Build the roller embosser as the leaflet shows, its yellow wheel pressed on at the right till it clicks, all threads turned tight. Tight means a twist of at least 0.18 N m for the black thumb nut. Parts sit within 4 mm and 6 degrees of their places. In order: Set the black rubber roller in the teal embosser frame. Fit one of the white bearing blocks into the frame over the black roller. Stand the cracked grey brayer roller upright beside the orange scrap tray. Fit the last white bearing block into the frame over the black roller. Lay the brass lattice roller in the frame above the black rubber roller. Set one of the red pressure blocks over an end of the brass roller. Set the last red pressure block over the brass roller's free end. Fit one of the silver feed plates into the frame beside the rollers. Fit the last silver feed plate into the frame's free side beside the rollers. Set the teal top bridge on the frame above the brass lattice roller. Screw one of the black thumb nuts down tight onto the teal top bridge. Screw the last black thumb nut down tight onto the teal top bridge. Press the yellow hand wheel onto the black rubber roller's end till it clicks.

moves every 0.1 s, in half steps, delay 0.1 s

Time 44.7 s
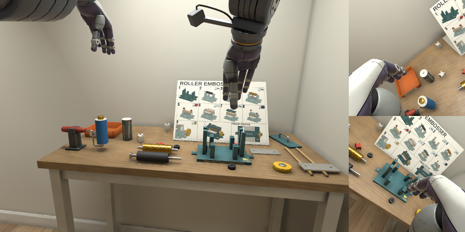C514 R538518378500600500513500599096t515488623i521606624m504606625r487607622l472604602e521413296 L446485426500600500487500401096t515512623i521394624m504394625r487393622l472396602e361450408

hold
B501500505
B505500519
B510500536
B514500551
B517499560
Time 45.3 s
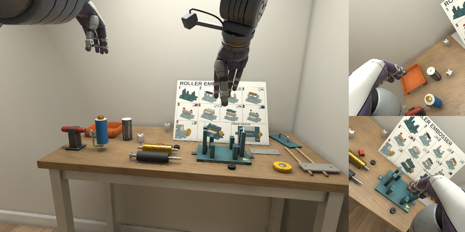C514 R532518390500600500506500600096t515488623i521606624m504606625r487607622l472604602e521413305 L438485431500600500494500400096t515512623i521394624m504394625r487393622l472396602e355450408

B517498563
B516498559
B513497549
B508498533
B503500516
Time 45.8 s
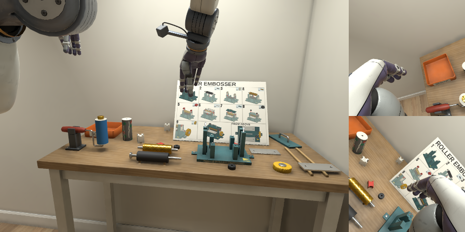C514 R511518425500600499484501599096t515488623i521606624m504606625r487607622l472604602e519413342 L410485444500600500516500401096t515512623i521394624m504394625r487393622l472396602e333450402

hold
hold
hold
hold
hold
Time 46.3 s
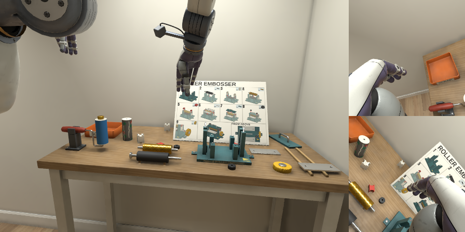C514 R511518425500600500483500599096t515488623i521606624m504606625r487607622l472604602e519413342 L409485444500600500517500401096t515512623i521394624m504394625r487393622l472396602e333450401

hold
hold
hold
hold
Ri501500500r500495501
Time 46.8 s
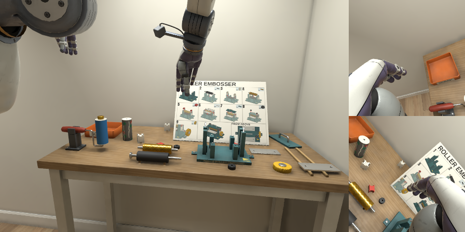C514 R511518425500600500483500599096t515488623i521606624m504606625r487607622l472604602e519413342 L409485444500600500517500401096t515512623i521394624m504394625r487393622l472396602e333450401

Rm501500500r500472499l501485506
Ri502500500m502500500r501440477l505454502
Rr502443452l507438477
Rr505469448l506455454
Rr502494470l504484459
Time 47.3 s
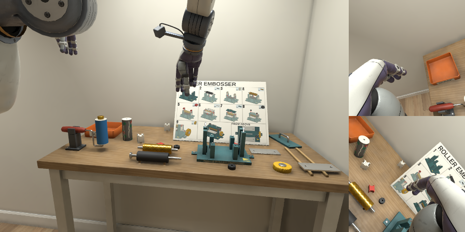C514 R511518425500600500483500599096t515488623i523605624m506606625r490541586l477545592e519413343 L409485444500600500517500401096t515512623i521394624m504394625r487393622l472396602e333450401

Rr500500493l500499480
Rr500500498l501500497
Rr500500498l501500497
R498498504504500502500l501500498
R494492511510500503500
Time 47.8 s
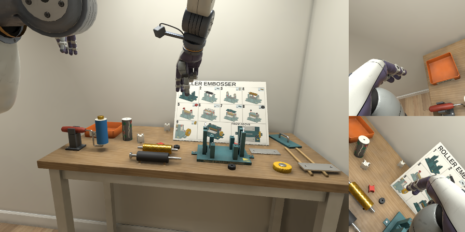C514 R511517426500600501483499599096t515488623i523606624m506606625r490540567l479538560e519414342 L409485444500600500517500401096t515512623i521394624m504394625r487393622l472396602e332450401

R491486518516500504500l500501499
R486478526521500507500
R485470533527502508500
R484462539535504507500
R487456541537506507500e534544466
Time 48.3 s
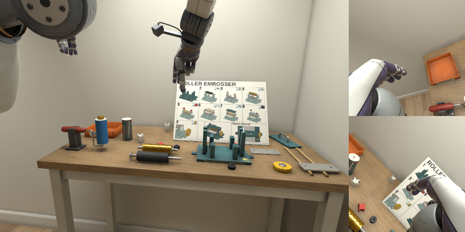C514 R507511434494597522485477596096t515488623i523606624m506606625r490540566l479539559e524419336 L409485444500600500517500401096t515512623i521394624m504394625r487393622l472396602e332450401

R489450542537508507500e541558463
R492448541538512505500e541568465
R496452537535516503500e540572472
R497456530529518502500e539576478
R498462524520520502500e537578486
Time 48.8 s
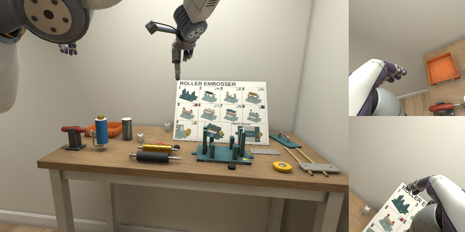C514 R505497445495585552497448585096t515488623i523606624m506606625r490540566l479539559e535436328 L409485444500600500517500401096t515512623i521394624m504394625r487393622l472396602e332450401

R507466517512526504500e532578492
R511476508501532507500e528576499
R508490498490532510500e524574511
R498502487479526509500e523570517
R486510476473516508500e515562522
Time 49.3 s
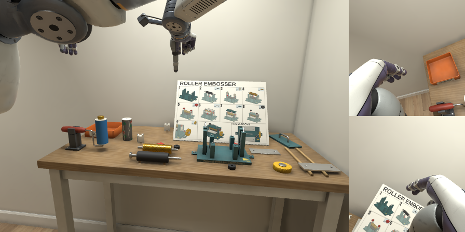C514 R507492446503585552520449583096t515488623i523606624m506606625r490540566l479539559e541452328 L409485444500600500517500401096t515512623i521394624m504394625r487393622l472396602e332450401

R472516467467508507500e512552525
R463518459463500505500e509546530
R457516454462492502500e506536531
R455512453463486501500e506532531
R458508452466484500500e503528531
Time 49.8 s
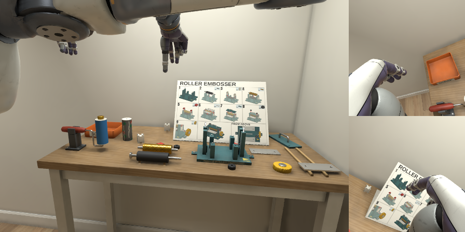C514 R497497434499598521522480596096t515488623i523606624m506606625r490540566l479539559e544467336 L409485444500600500517500401096t515512623i521394624m504394625r487393622l472396602e333450401

R463504455470482497500e503520529
R471502462476482498500e499512522
R478500470480486498500e501510519
R486500479488490498500
R493500492
